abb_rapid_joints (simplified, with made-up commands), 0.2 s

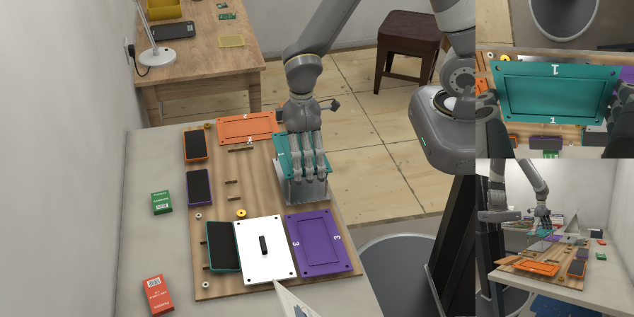R joints 27 21 32 129 -29 40 -89, 464 16 120, 0 0 -100, -15 99 0, 152, tips 0 -111 164, 30 108 166, 0 108 166, -30 108 166. Torso joints 812. Base. Camera 560 1025 966, 6 -76 -65, -100 -2 -7
MoveAbsJ [27.2,20.5,32.3,129.2,-29.4,40.1,-89.3], v10, fine, tool0;
g_MoveTo 152.3;
Set_thumb [0.0,-111.2,163.6];
Set_index [30.3,108.3,166.3];
Set_middle [0.0,108.3,166.3];
Set_ring [-30.3,108.5,165.9];
Set_torso [812.2];
Set_base [0.0,0.0,0.0];

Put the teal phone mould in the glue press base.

MoveAbsJ [26.7,20.5,32.0,129.3,-29.9,39.8,-88.7], v10, fine, tool0;
Set_thumb [0.0,-98.9,170.7];
Set_index [30.3,100.6,170.6];
Set_middle [0.0,100.6,170.6];
Set_ring [-30.3,101.9,169.6];
Set_base [-0.1,0.0,0.0];
